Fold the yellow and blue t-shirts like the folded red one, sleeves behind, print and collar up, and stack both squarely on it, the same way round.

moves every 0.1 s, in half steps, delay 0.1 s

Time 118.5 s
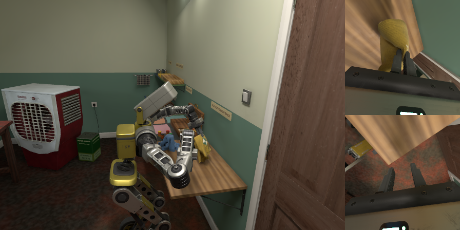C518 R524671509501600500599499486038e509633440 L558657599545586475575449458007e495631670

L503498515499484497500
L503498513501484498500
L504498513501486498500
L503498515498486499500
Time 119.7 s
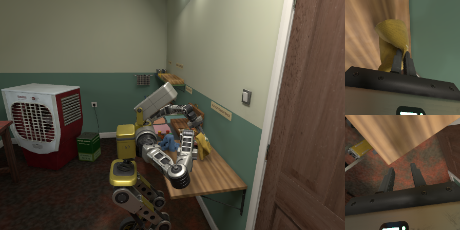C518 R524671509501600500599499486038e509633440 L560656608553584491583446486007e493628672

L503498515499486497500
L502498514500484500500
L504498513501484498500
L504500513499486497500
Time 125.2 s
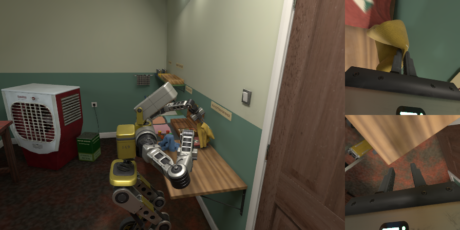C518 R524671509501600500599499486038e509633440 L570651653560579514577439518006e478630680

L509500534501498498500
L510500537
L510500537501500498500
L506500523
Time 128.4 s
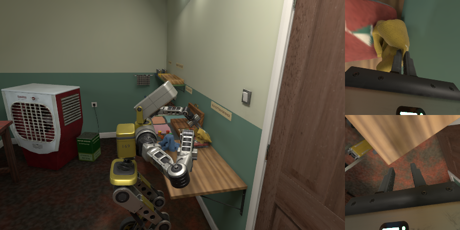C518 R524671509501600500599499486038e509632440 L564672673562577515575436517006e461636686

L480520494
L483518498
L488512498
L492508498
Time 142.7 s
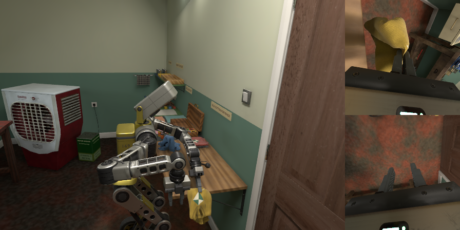C518 R507671441500600500598500521038e436628436 L543696493513576437516435425005e518652598

L499504502
hold
hold
hold
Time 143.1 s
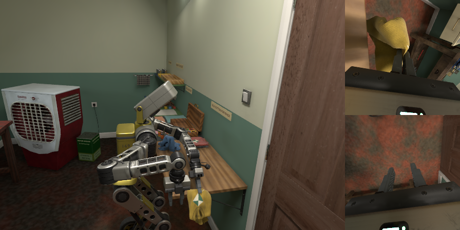C518 R507671441500600500598500521038e436628436 L542697493513576437516435425005e518653598

hold
hold
hold
hold
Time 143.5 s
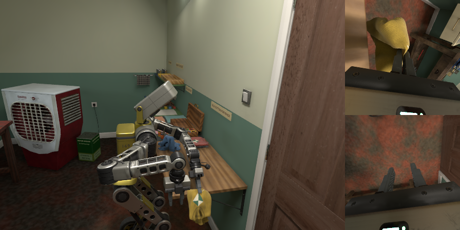C518 R507671441500600500598500521038e436628436 L542697493513576437516435425005e518653598

hold
hold
hold
hold
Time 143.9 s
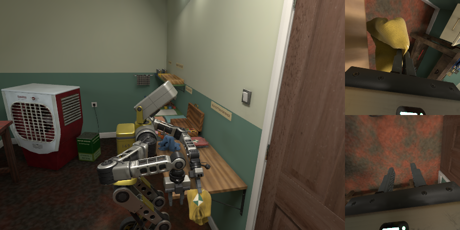C518 R507671441500600500598500521038e437628436 L542697493513576437516435425005e518653598

hold
hold
hold
hold
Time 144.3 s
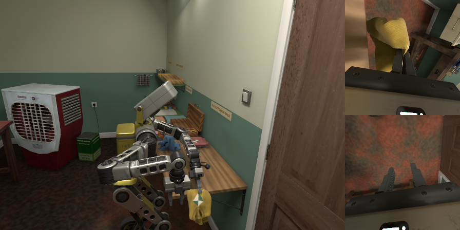C518 R507671441500600500598500521038e437628436 L542697493513576437516435425005e518653598

hold
hold
hold
hold
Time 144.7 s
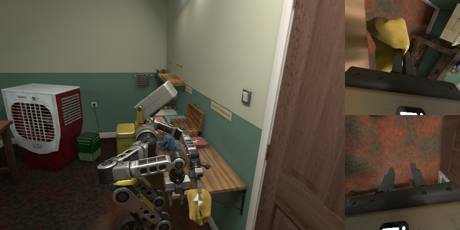C518 R507671441500600500598500521038e437628436 L542697493513576437516435425005e518653598

hold
hold
hold
hold
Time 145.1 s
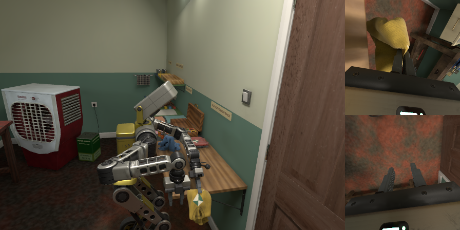C518 R507671441500600500598500521038e437628436 L542697493513576437516435425005e518653598

hold
L499496506
L498490512
L496484521
L493482526501502498500e504500527
L491486534e505500534
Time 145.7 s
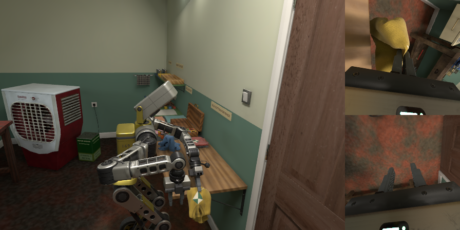C518 R507671441500600500598500521038e437628436 L542695496513576437516435425005e519652601

L491490540
L492496546
L492502546
L492508546
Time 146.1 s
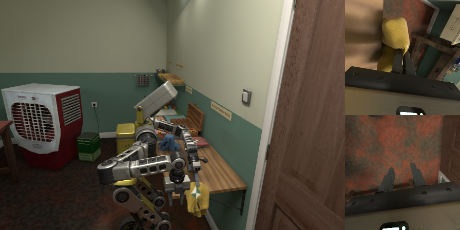C518 R507671441500600500598500521038e437628436 L540693505513576437515435425005e520652613

L490510545
L490512545502500501500
L493516544504500502500
L493522544
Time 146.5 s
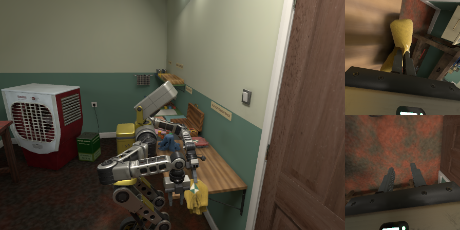C518 R507671441500600500598500521038e437628436 L538694514513577437515436425005e519653620

L493524544504502500500
L494522542504502500500
L494518542504500502500
L492514546504500502500
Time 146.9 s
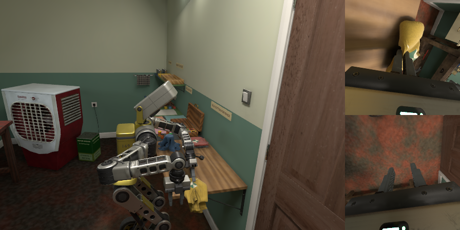C518 R507671441500600500598500521038e437628436 L537699523513578439515438423005e517654628

L494510546506500501500
L494506546506500501500
L494506546506500501500
L493506548
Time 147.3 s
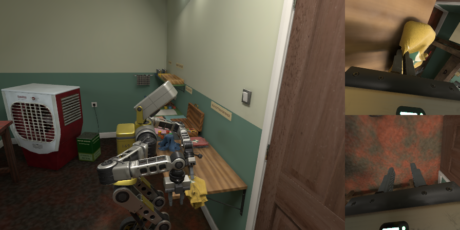C518 R507671441500600500598500521038e437628436 L535701534512581442516441421005e515654638

L495504549506502501500
L495502549
L493502548506500501500
L493504548508500502500
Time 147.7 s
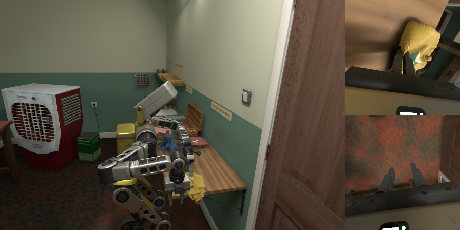C518 R507671441500600500598500521038e437628436 L534702545511583445516444419005e511652647

L493504548508500502500
L493502548508500502500
L493502548508500502500
L493502548508500502500
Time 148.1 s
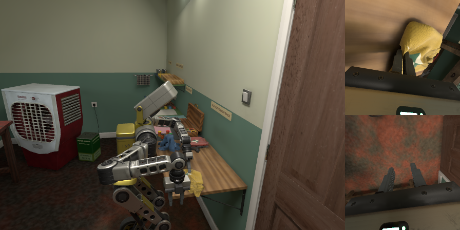C518 R507671441500600500598500521038e437628436 L533703554511585449517448417005e508650652

L495502549508500502500
L495502549508500502500
L493502548508500502500
L494502542508500502500
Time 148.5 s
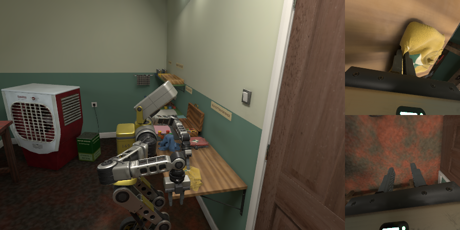C518 R507671441500600500598500521038e437628436 L531703565510588453518452414005e504648659

L495502536508500502500
L495502527
L497500519504500500500
L500500509
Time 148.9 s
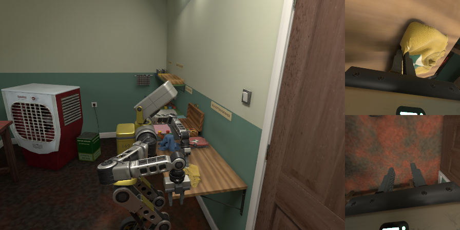C518 R507671441500600500598500521038e437628436 L530703573509590458518457412005e500646664

hold
hold
hold
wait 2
R510500507500496500500
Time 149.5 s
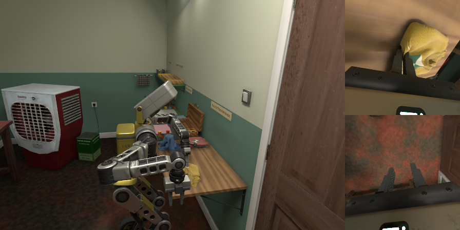C518 R507671441500600500598500521038e437628436 L530703574509591459518458411005e500646664

R523502516500490500500
R542506528500484500500
R554508539500480500500
R566508550500474500500
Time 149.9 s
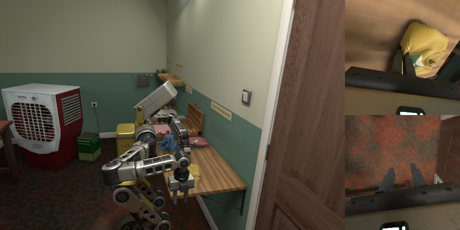C518 R514671446500600500596500529038e442628434 L530703574509591459518458411005e500646664

R572508557500470500500
R572510562500468500500
R565510561501468498500
R557508559501468498500
